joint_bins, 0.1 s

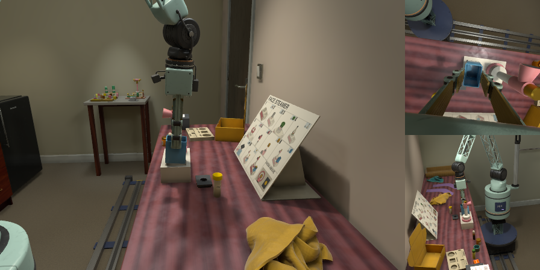R joints 48 21 122 12 37 33, 458 -420 155, 10 7 -99, 99 -2 10, 50. Torso joints 21. Base. Camera -388 -441 423, 95 -8 -29, -8 -100 0

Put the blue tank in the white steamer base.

128 128 128 128 127 128 64 128 128 128 128
